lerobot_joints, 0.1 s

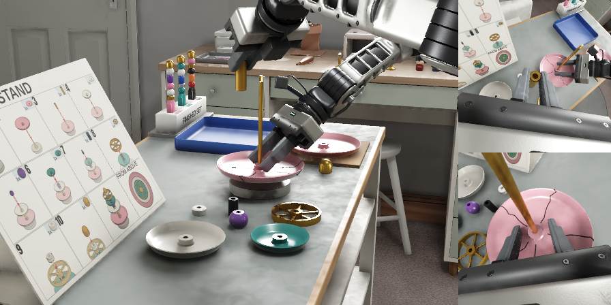R joints 83 47 -101 105 -136 35 50, 555 -106 59, 64 42 -64, 55 -83 0, 45. L joints 113 45 -98 96 -75 47 2, 557 91 286, 50 -58 -64, -76 -66 0, 17. Torso joints 343. Base. Camera 352 1195 484, 19 -94 -30, -98 -20 0
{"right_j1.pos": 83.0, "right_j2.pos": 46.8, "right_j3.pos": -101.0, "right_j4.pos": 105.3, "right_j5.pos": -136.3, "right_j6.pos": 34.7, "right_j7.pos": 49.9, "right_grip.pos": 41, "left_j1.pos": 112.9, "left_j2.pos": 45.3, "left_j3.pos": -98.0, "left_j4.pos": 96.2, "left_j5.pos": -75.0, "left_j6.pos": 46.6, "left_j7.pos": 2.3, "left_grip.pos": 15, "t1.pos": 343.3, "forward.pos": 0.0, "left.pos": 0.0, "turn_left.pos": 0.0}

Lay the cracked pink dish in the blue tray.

{"right_j1.pos": 83.1, "right_j2.pos": 46.8, "right_j3.pos": -101.0, "right_j4.pos": 105.3, "right_j5.pos": -136.3, "right_j6.pos": 34.8, "right_j7.pos": 49.8, "right_grip.pos": 7, "left_j1.pos": 112.9, "left_j2.pos": 45.4, "left_j3.pos": -98.0, "left_j4.pos": 96.2, "left_j5.pos": -75.0, "left_j6.pos": 46.6, "left_j7.pos": 2.3, "left_grip.pos": 7, "t1.pos": 343.3, "forward.pos": -0.2, "left.pos": 0.0, "turn_left.pos": 0.0}
